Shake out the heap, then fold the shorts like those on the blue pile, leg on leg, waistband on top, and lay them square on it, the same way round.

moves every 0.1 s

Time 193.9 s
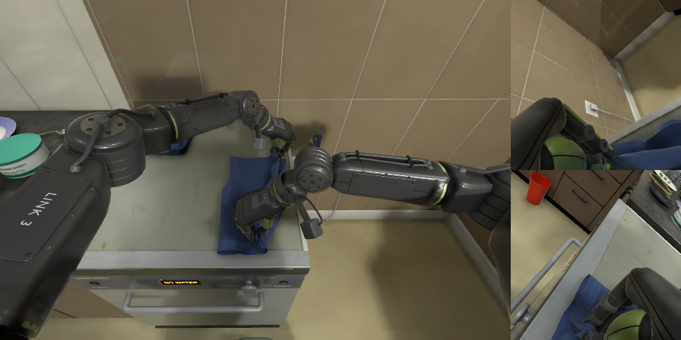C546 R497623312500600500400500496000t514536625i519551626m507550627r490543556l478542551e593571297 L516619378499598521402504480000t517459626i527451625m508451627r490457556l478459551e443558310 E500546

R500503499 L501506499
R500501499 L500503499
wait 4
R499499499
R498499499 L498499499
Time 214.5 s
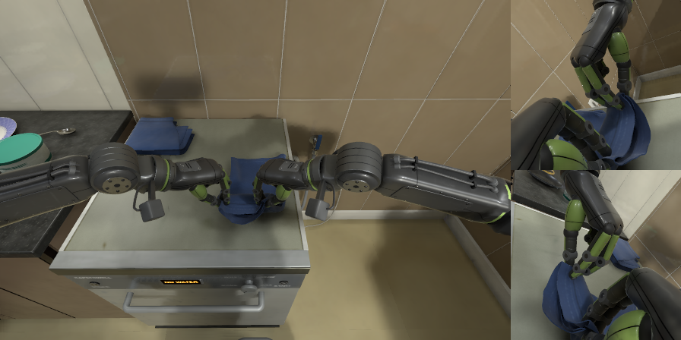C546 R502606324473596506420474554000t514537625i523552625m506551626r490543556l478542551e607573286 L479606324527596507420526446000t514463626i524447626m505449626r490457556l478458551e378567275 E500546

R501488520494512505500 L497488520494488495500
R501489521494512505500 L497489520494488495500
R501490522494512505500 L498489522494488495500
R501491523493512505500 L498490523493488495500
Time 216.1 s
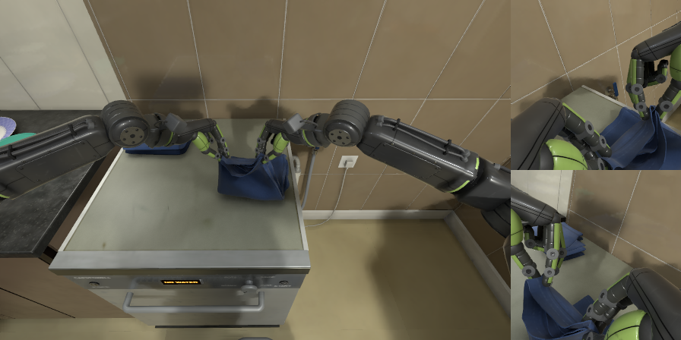C546 R502597352455589497458482589000t513537625i523552625m506551626r490543556l478542551e599573293 L477597351545589499459520411000t513460625i524448626m505449626r490457556l478458551e384566284 E500546

hold
hold
R501499501500501501500 L500499500500499500500
R501499502499503501500 L500499502499497499500
R501499504497506502500 L500499504497494498500
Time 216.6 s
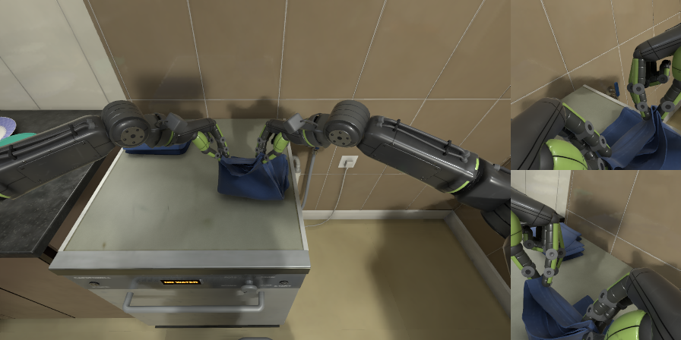C546 R502597352455589498459482590000t513537625i523552625m506551626r490543556l478542551e599573293 L477597352546589499461519410000t513460625i524448626m505449626r490457556l478458551e385566284 E500546

R500499506496507502500 L499500505496493498500
R500500508496509503500 L499500507496491498500
R500501509495511503500 L499500509495489497500
R500502511494513504500 L498501511494488496500
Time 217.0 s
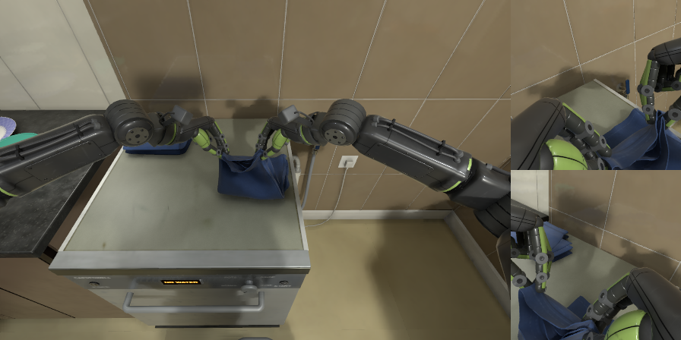C546 R502597356450587498472487595000t513537625i523552625m506551626r490543556l478542551e597574294 L477597355550587499473514405000t513460625i524449626m505449626r490457556l478458551e386567285 E500546

R500502512494514504500 L498502513494486495500
R500503513493515504500 L499502513493485495500
R500503513493515504500 L499503512493485496500
R500504513493515505500 L498504512493485496500
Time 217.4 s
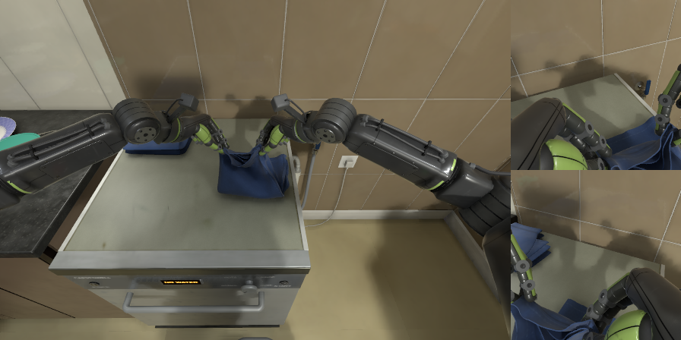C546 R501599362445583500494496600000t513537625i523552625m506551626r490543556l478542551e593576296 L476598361556583501495505400000t513460625i524449626m505449626r490457556l478458551e388568287 E500546

R500504513493515505500 L498504513493485495500
R500505513493515504500 L499504513493486495500
R500504513493514504500 L499504513493486496500
R500505513493514505500 L499504513493485496500
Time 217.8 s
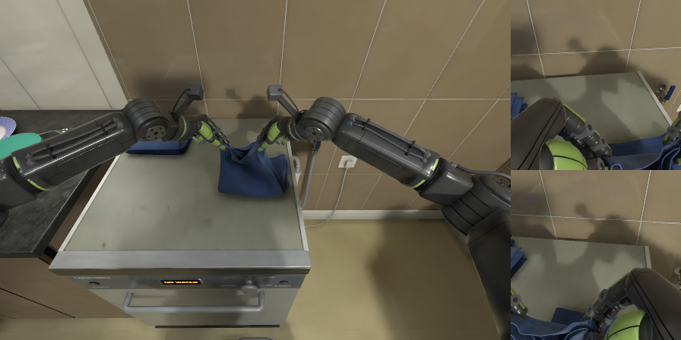C546 R501601367440580503513506599000t513537625i523552625m506551626r490543556l478542551e589578298 L476600367561579504513495401000t513460625i524449626m505449626r490457556l478458551e392570290 E500546

R500505513494515505500e487501506 L499505513493485495500e510501508
R500506513493515504500 L499506512493485495500
R500505513493515504500 L499506512493485496500
R500506513493515505500 L499507513493485496500
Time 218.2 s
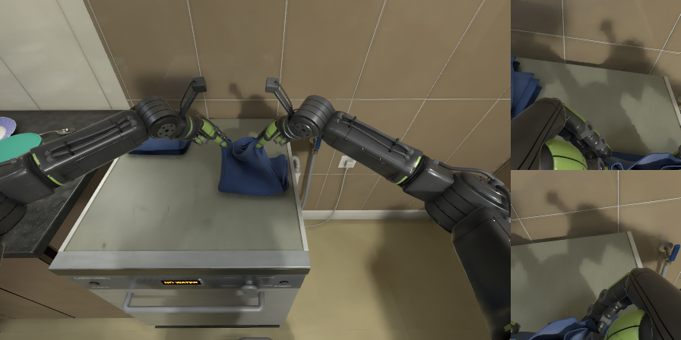C546 R501604374435576509535519592000t513537625i523552625m506551626r490543556l478542551e583579300 L475604374565575511537481409000t513460625i524448626m505449626r490457556l478458551e396571293 E500546

R500508513493515505500 L499508513493486495500
R500510514493515504500 L499509513493486495500
R499510514493515504500 L499510513493485495500
R499511513493515504500 L500510513493485495500
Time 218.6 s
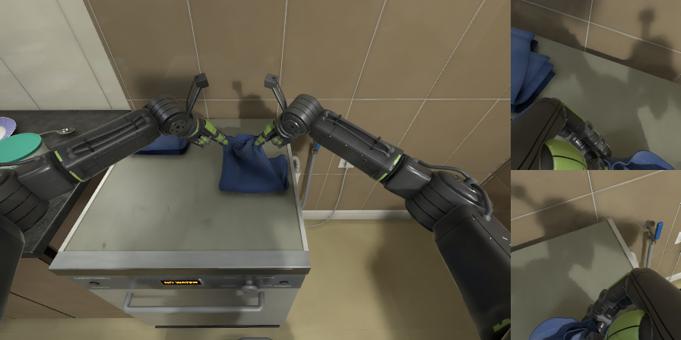C546 R500608380433573515550530581000t513537625i523552625m506551626r490543556l478542551e576581302 L474607379567572516551470419000t513460625i524448626m505449626r490457556l478458551e402574296 E500546

R500511513494515505500 L499511513493485496500
R500511511494513504500 L500510512494487496500
R500510510495511503500 L500509510495489496500
R500507508496510503500 L500508507496490497500
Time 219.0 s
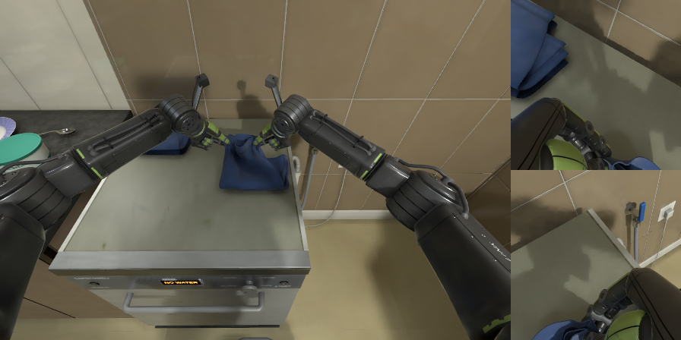C546 R500613386432570521563541566000t513537625i523552625m506551626r490543556l478542551e569582304 L474612385569569523563459434000t513460625i524448626m505449626r490457556l478458551e408576299 E500546

R500506506496508503500 L500507506496492498500
R500504505497506502500 L500504504497494499500e509498505
R501503504498505501500 L500502503498496499500e507498504
L501500501499498499500
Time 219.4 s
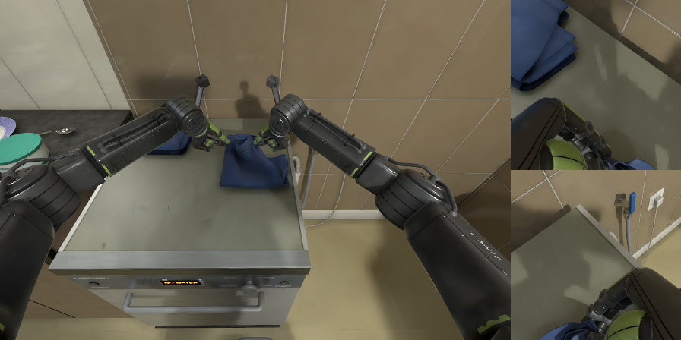C546 R500616390432569525568547555000t513537625i523552625m506551626r490543556l478542551e565582305 L474615389568568526569453444000t513460625i524448626m505449626r490457556l478458551e411575301 E500546

hold
L500499499
hold
hold
hold
hold
R501498499
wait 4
R501501500 L499501500
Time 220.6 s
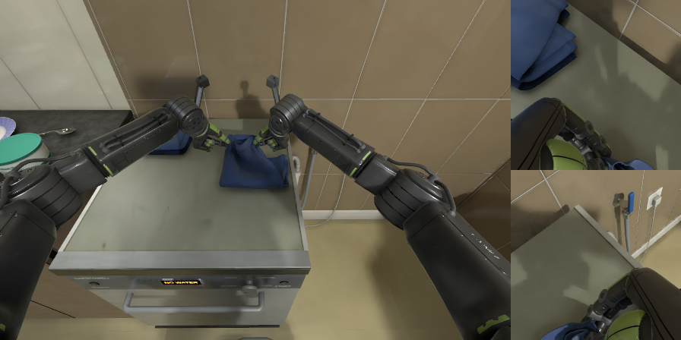C546 R500616390432569526569547555000t513537625i523552625m506551626r490543556l478542551e565582305 L474615389568568526569453445000t513460625i524448626m505449626r490457556l478458551e412576301 E500546

R501504500 L498503501
R502507501 L497506502
R503508502 L496508503
R503509503 L495510503
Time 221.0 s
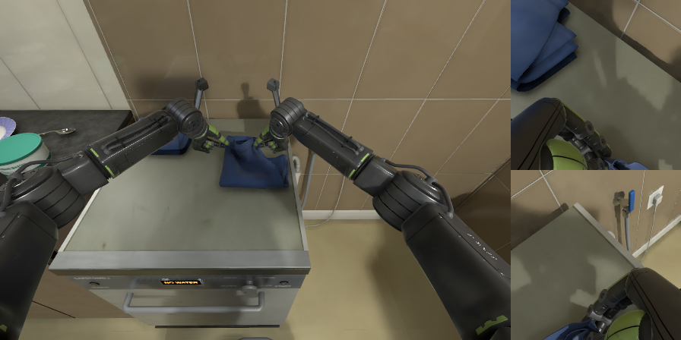C546 R500619391432569525569547555000t513537625i523552625m506551626r490543556l478542551e564583304 L473618390568568526569453445000t513460625i524448626m505449626r490457556l478458551e412577301 E500546

R503509503e497499501 L495509503
R503509503 L494509503
R505508503 L494509503
R505507502 L494507503
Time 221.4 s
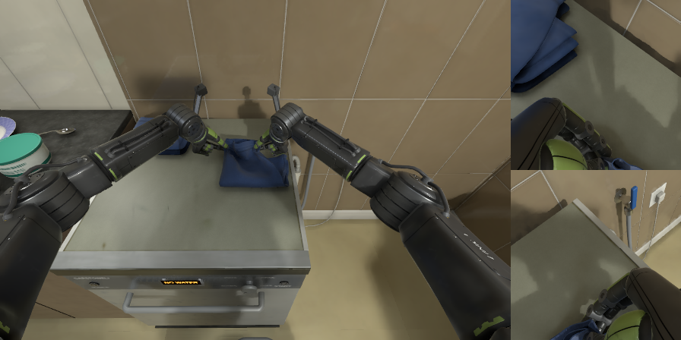C546 R500623393432568525568548555000t513537625i523552625m506551626r490543556l478542551e563583304 L471623392569568526568452445000t513460625i524448626m505449626r490457556l478458551e413579300 E500546

R505505501 L495505502
Rt505528488 L495502501
hold
hold
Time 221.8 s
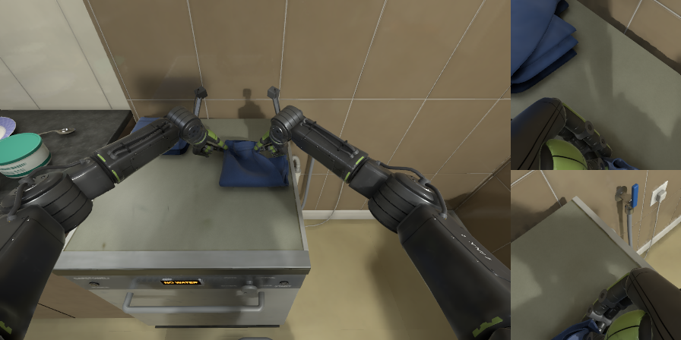C546 R500625393431568525568548556000t513537625i523552625m506551626r490543556l478542551e562584304 L471625393569568526568452445000t513460625i524448626m505449626r490457556l478458551e414580300 E500546

R504500500i498489495 L497499499i497512494m500513492
Rt504519492i499495497m499494495r500499502l500499501 L498499500t504482492i498506497m501505495r500501502l500501501
R503500499t503501498i501508500m500508499r500499503l501499503 L498499500t502501498i500490501m501492499r500502506l501501503
Rt502489500i500515501m500517500r500498508l501497506 Lt501515499i499484500m500483499r501503506l501502507
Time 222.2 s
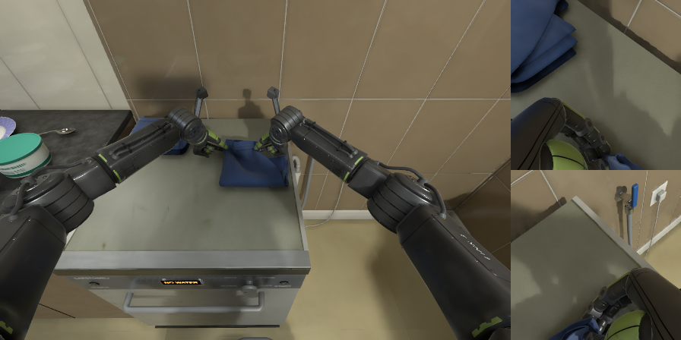C546 R501625393432569525569548555004t514537623i524557625m506555625r490542559l478541553e562584304 L471625393568568526569452445002t515460624i524443626m507444625r490459560l479460553e414580301 E500546

R503500499500500500500t501485500i500517500m500518500r500499505l501498507 L498498499t501518500i499485499m500483500r500501507
Rt500487501i500512500 L501498499i500490499
Rt500495500i500505500m500504500r500500502l500500502 Lt500506500i500496500m500496500r500499503l500500502
Ri500500501l500500501 L500499500t500501500
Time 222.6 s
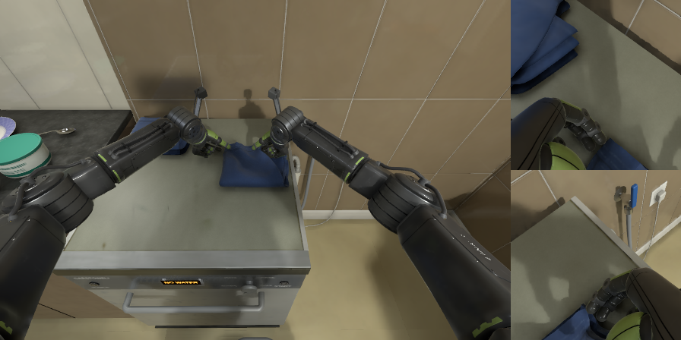C546 R501625393432569525568548555032t515523624i523571625m506570625r490541563l479539559e562584304 L471625393568568526569453445032t515477624i524430625m507429625r490460565l479461558e414580301 E500546

R502498499i500499500r500500502 L499499500r500500501l500500501
R503498499r500500502 L498498499
R504498499 L497498499
R504498499 L496498499
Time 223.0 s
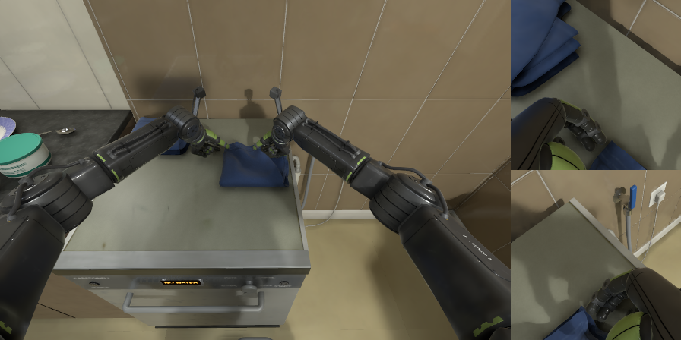C546 R502625394432569525568548555031t515524624i523570625m506570625r490541566l479539559e563584304 L469625393568568527569453445032t515477624i524430625m507430625r490460566l479461559e414579300 E500546

R505498500 L496498500
R505498500 L496498499
R506497499 L495497499
R507496499 L494497499
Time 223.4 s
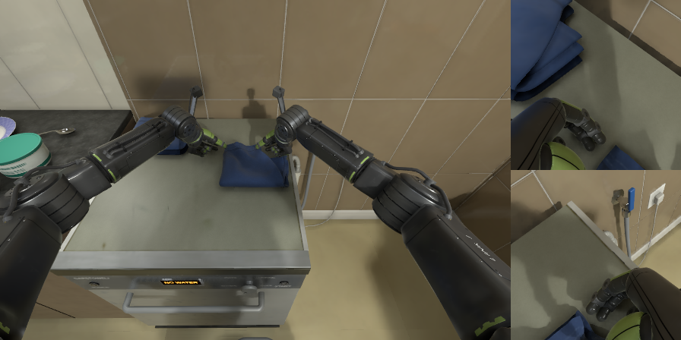C546 R505625394432569525568548555031t515524624i523570625m506570625r490541566l479539559e564584304 L467624394568568527569453445032t515477624i524430625m507430625r490460566l479461559e413579300 E500546

R508496499 L493496499
R508495499 L493495499
R509494499 L492494499e496494500
R510494499 L491493499
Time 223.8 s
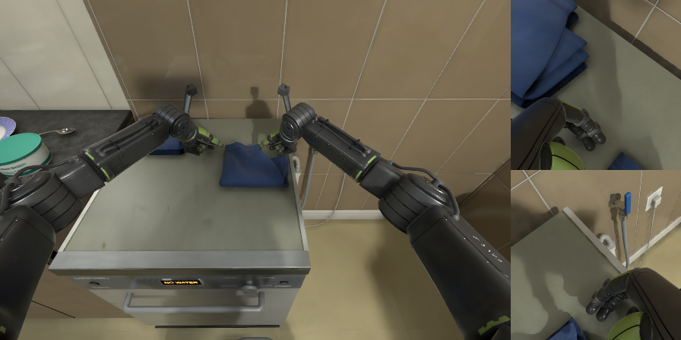C546 R508623394432569525568548555031t515524624i523570625m506570625r490541566l479539559e567584304 L464623394568568527569453445032t515477624i524430625m507430625r490460566l479461559e411578299 E500546

R511493499 L490493499
R510494499 L490494499
R507495499 L494495499
hold
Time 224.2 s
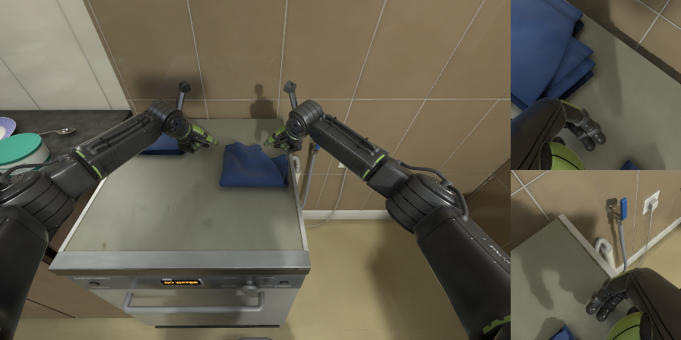C546 R511621394432568525568548555031t515524624i523570625m506570625r490541566l479539559e570583303 L460621394568568527569453445032t515477624i524430625m507430625r490460566l479461559e408577299 E500546

hold
hold
R501497497501499499500t500494500i500506500m500506500 L501497497501501501500t500506500i500494500m500494500
R502495496502498498500 L501495496502502502500
R504493495502496497500 L500492495503504503500
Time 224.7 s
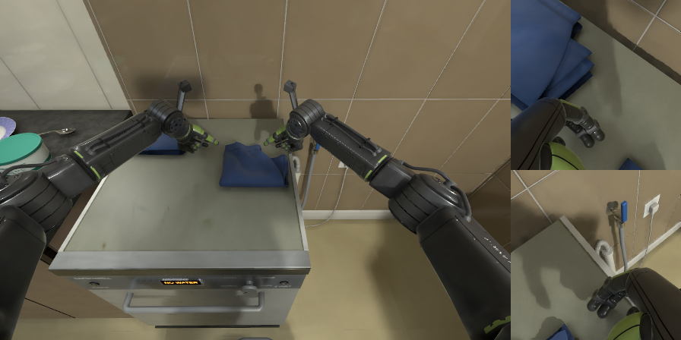C546 R512620393433569525568545558042t515519624i523575625m506575625r490541566l479539559e571583303 L460620393567569526569455443042t515482624i524425625m507424625r490460566l479461559e407577298 E500546

R505491493503494496500 L501490493503505504500
R506488492504493495500 L502488492504507505500
R507487490505492495500 L503486490505508506500
R507485489506491494500 L503485489506509507500
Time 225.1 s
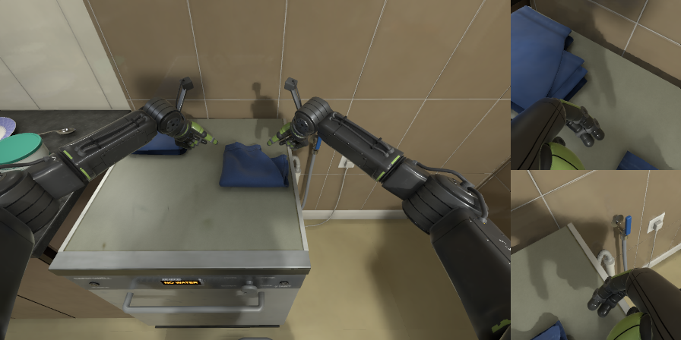C546 R514617391435572523565538566043t515518624i523576625m506576625r490541566l479539559e576582302 L461616390565572524566463434044t515483624i524424625m507424625r490460566l479461559e404575297 E500546

R507485487506489492500 L504485487506511507500
R506487486507489492500 L504487486506511508500
R505490485507489492500e517494495 L505489486507511508500
R503493485507489492500 L505493486507511508500
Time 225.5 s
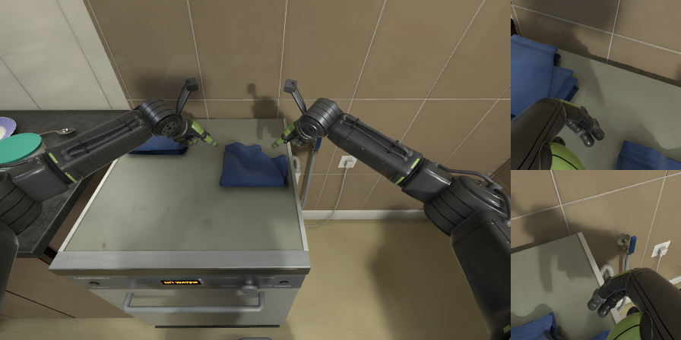C546 R517611384442578521556521580043t515518624i523576625m506576625r490541566l479539559e584580299 L462611384559578522557479420044t515483624i524424625m507424625r490460566l479461559e399573295 E500546

R501494485507488492500 L505495485507511508500
R500498485506488492500 L506497485507511508500
R499499485506489492500 L508499484507512508500
R499499484507489493500 L509500484506512508500
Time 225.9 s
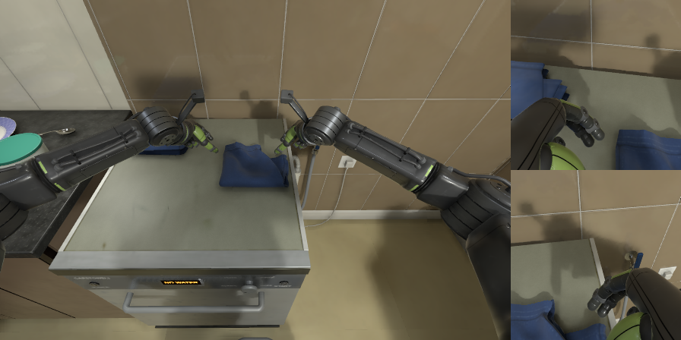C546 R517611378448583519544507590043t515518624i523576625m506576625r490541566l479539559e589580297 L465611378553583520544494410044t515483624i524424625m507424625r490460566l479461559e395573292 E500546

R498499484507489493500 L510499484506511508500e495497497
R498500484507489492500 L511500484507511508500e496496498
R498501483507488492500 L511500483507511508500e497498498
R498501482506488492500 L512501482507511508500
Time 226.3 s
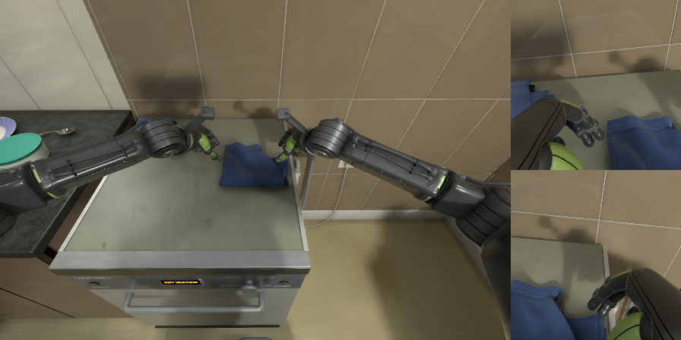C546 R516612372455587520527492596043t515518624i523576625m506576625r490541566l479539559e594580294 L469611371545587521529508405044t515483624i524424625m507424625r490460566l479461559e393572291 E500546

R497502482506489492500 L512502482507511508500
R496502481507489492500 L511503481507511508500
R496503480507489493500 L511503480506511508500
R496507480505491494500 L510507480505509507500
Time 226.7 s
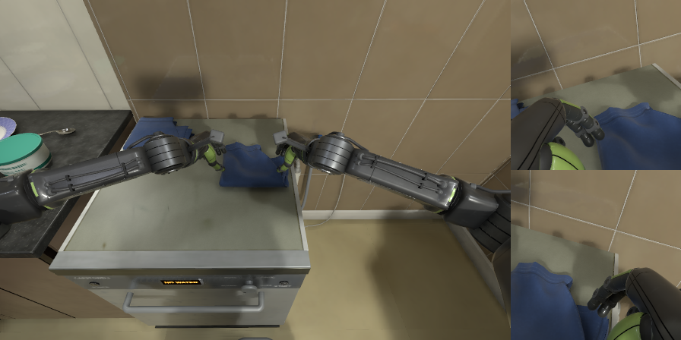C546 R515613364462590522510480598043t515518624i523576625m506576625r490541566l479539559e598580291 L474613364538590523511520403044t515483624i524424625m507424625r490460566l479461559e392573289 E500546

R496512481504493495500 L509513481504507505500
R496515483504494496500e504504495 L507516484504506504500
R495516485503495497500 L505516486503504503500
R496513488502497498500 L504514488502503502500
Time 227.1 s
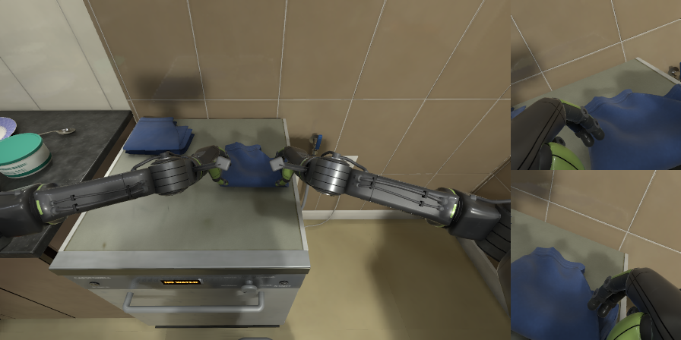C546 R513620357465591524501475597043t515518624i523576625m506576625r490541566l479539559e600582289 L476620357535590525503525403044t515483624i524424625m507424625r490460566l479461559e391577287 E500546

R498510491501498498500 L503510491501502502500
R499505495 L501504495
L501501498
R500499499
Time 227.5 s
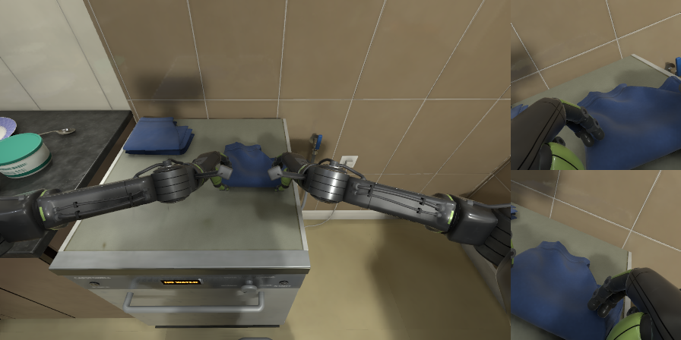C546 R513622356466591524500475597043t515518624i523576625m506576625r490541566l479539559e600584288 L477622356534591525501526403044t515483624i524424625m507424625r490460566l479461559e391579287 E500546

hold
L500499499
R499503500 L500503499
R499508500 L500508500
R498510500 L501510500
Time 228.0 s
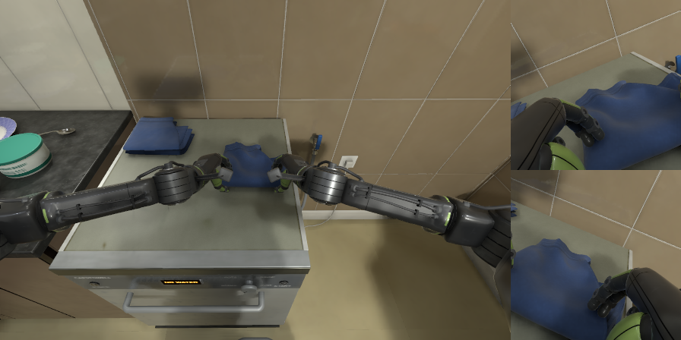C546 R513625356466591524500475597043t515518624i523576625m506576625r490541566l479539559e599585288 L477625356534591525501526403044t515483624i524424625m507424625r490460566l479461559e392580287 E500546

R498510500 L501510500
R498510500 L500510500e502504500
R498509500 L500509499e501502500
R499505499 L500505499
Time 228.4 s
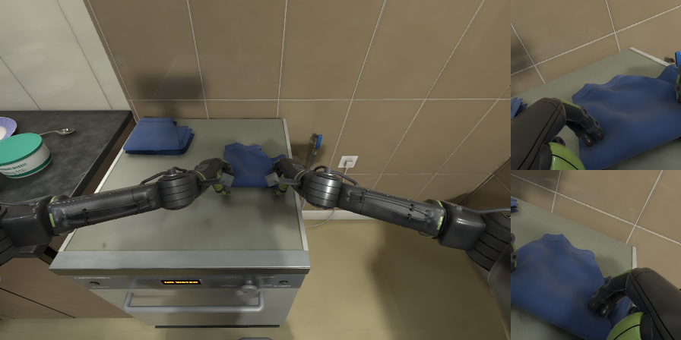C546 R512628357466591524500475597042t515518624i523576625m506576625r490541566l479539559e598588288 L477629357534591525501526403043t515482624i524424625m507424625r490460566l479461559e392582287 E500546

hold
hold
Rt500497501 Lt499501501
Rt500503501i500495500m500495500 Lt499496501i500505500m500505500
R500503501502500500500 L500502501502500500500
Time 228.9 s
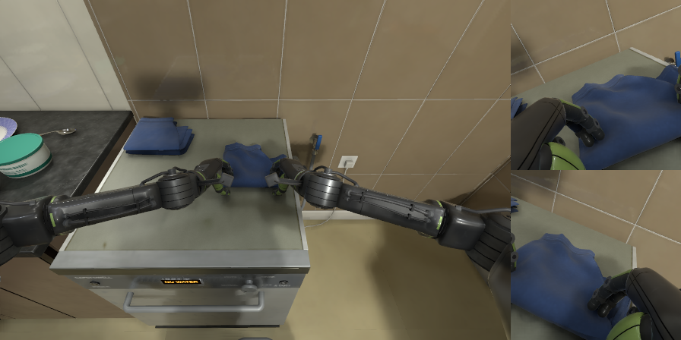C546 R512628357466591524500475597040t515519624i523575625m506575625r490541566l479539559e598588288 L477629357534591525501526403041t515481625i524425625m507425625r490460566l479461559e392582287 E500546

R500503503504500500500t500504500i500496500m500495500 L500502503504500500500t499495500i500505500m500505500
R500503503504500500500t499504500i500496500m500495500 L500502504505500500500t499495500i500505500m500505500
R500503503504500500500t499504500i500496500m500495500 L500502503505500500500t499495500i500505500m500505500
R501503503505500500500t498503500i500496500m500495500 L500502502504500500500t499496500i500505500m500505500
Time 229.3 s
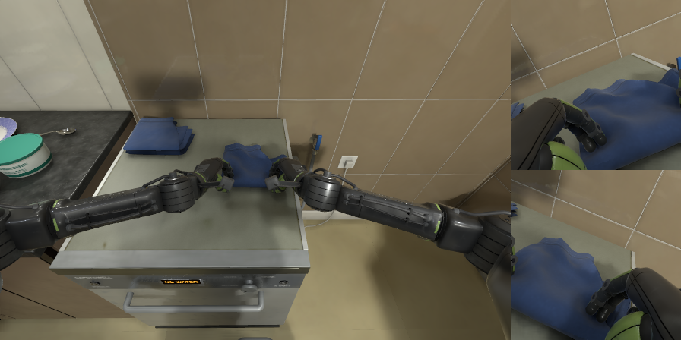C546 R511629359466590528500470595028t517526624i523568625m506568625r490541566l479539559e598589288 L477629359534589530501532405027t516474625i524432626m507432625r490460566l479461559e393584286 E500546

R501503503505500500500t498503500i500496500m500495500 L500501503504500500500t499496500i500505500m500505500
R501502503505500500500t498503500i500496500m500495500 L500501503505500500500t499496500i500506500m500505500
R501502502504500500500t498503500i500496500m500495500 L500501502505500500500t499496500i500506500m500505500
R501502502504501500500t498503500i500496500m500494500 L499501502504500500500t499495500i500506500m500505500
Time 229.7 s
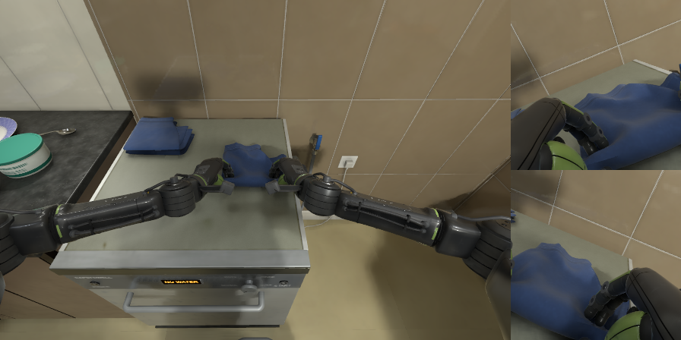C546 R512629360465587534499463593019t516530624i523563625m506563626r490541566l479539559e598591286 L477629360534587535501538407017t516469625i524438626m507437625r490460566l479461559e393586285 E500546

R501502502505501499500t499503500i500495500m500494499 L499501501504500500500t499495500i500507500m500505500
R500502501505500499500t499504500i500495500m500494499 L499501501504500501500t499494499i499508499m500506499
R500502500504500500500t498504500i500495500m500494499 L500501501505499501500t499498499i499510498m499507499
R501502500504500500500t498504500i500494500m500494500 L500502501505499500500i499505498m499507499
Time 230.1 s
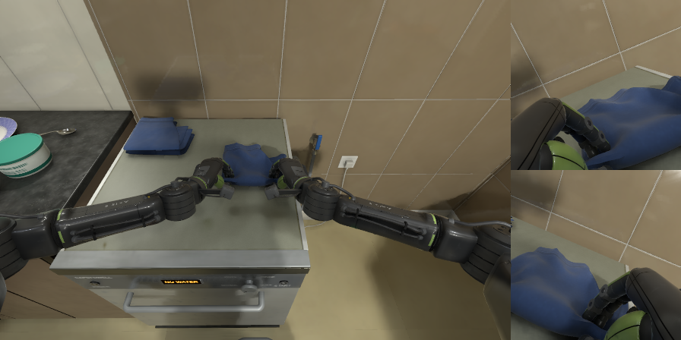C546 R512629361466585539500458591012t517532624i524559626m507559626r490541566l479539559e597593285 L477629361534585540500542409012t516469625i524442627m507441626r490460566l479461559e393588284 E500546

R501502500504500500500t498505500i500494500m500493499 L500502500504500500500m500506500
R501503500503500500500t499500500i500493500m499498499 Lm500506500
Ri500492499 L499501500501500500500t499499500m500507499
Rt499503499m499496498 Li500501500m500508499
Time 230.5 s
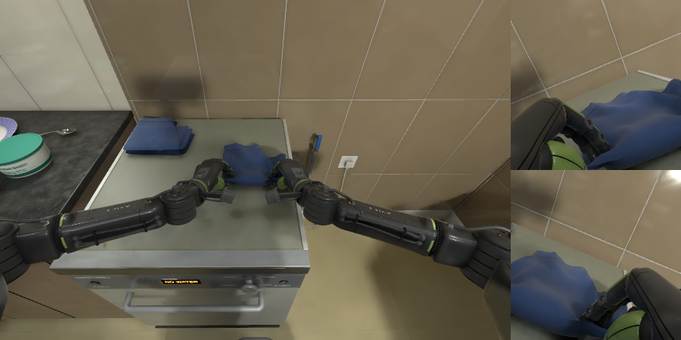C546 R512629361466583544499453588009t517533625i525554627m507558627r490541566l479539559e597595284 L477629361534583544501547412009t516469625i524444626m507446627r490460566l479461559e393589284 E500546

Rt499514496i498492497m500490496r500500499l500500499 Lt499492498i499504499m499506497
Rt501524492i496489495m499486494r500500497l501500497 L499502499t500480494i498510497m498510494r500500497l500500498
Rt502532487i495485493m499483492 Lt502470488i497515494m498515490l501500497
Rr500500497l501501497 Lt502469488i497515494m499516491r500500497
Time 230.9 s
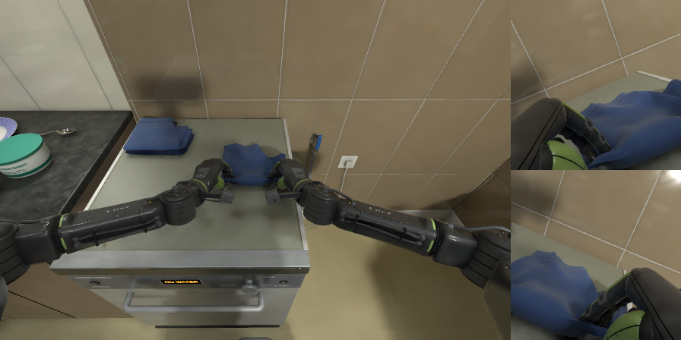C546 R512629361466583544499453588005t517534625i526552626m508556626r490540564l479539557e597595284 L477629361534583544501547412005t516467624i524446625m505448626r490460564l479461558e393589283 E500546

Rm497484492r500500497l501500497 Lr500500497l501499497
Rt502531486r500500497l500500498 Lt502471488r500500497
Rr500500497l500500498 Lt502470487m500517491r500500497l500500498
Rm500484492r500500497l500501498 Li495514494r500499497l500500498
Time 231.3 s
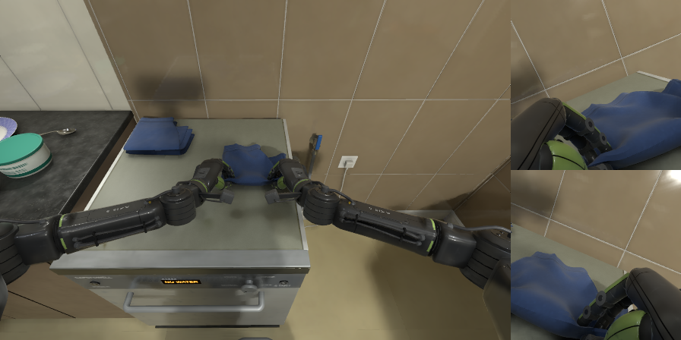C546 R511628361465583544499453588004t514533625i527550625m504555626r490540560l479539554e597595284 L477629361535583544501547412004t516466625i525446626m505448627r490460560l479460555e393589283 E500546

Rt504532486l500501498 Ll500500498
Rr500501498 Lr500499498l500499498
R502504499l500501499 Li497515493r500499498l500499498
Rl500501499
Rr499501499 Lr500499499l500499499
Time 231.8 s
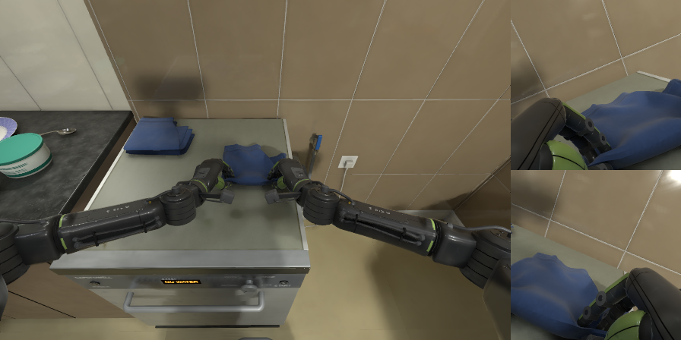C546 R511628361465583544499453588003t513533625i527549625m501554625r491541557l478541551e597595284 L477629361535583544501547412004t516466625i525447625m505448627r490458557l478459551e393589283 E500546

R502502500500501500500l500501499 L499500500501499501500r499499499
R502500501r499501499 L499497501t502470487i495514494r499499499
R502496502501501500500r500501499 L499494502501500500500
R502492503502501499500r500501499e501495503 L499490503502500500500i496515494
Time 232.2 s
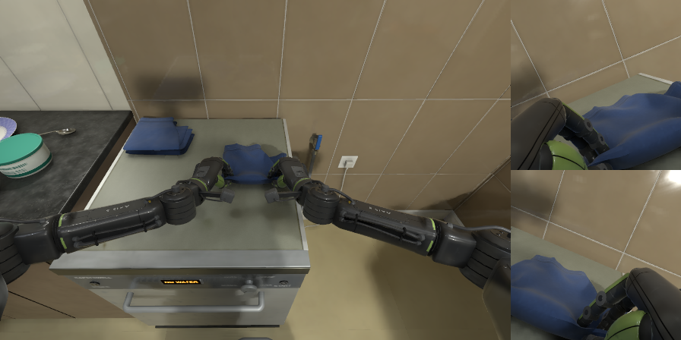C546 R511627362465582545500452588003t513533625i527549625m501553625r490542556l478542551e597595284 L477627362534582546501548412004t516466625i522446626m505448627r490458556l478458551e393589283 E500546

R502489504503500499500 L499487504503500500500r500499500e499494503
R501485504503500500500m504487493 L500484504504500500500e499494503
R501483504504500500500 L500483504504500500500e500495503
R501483505504500500500t504529488i493489495m502488493 L499484504504500500500m499517490e500496502
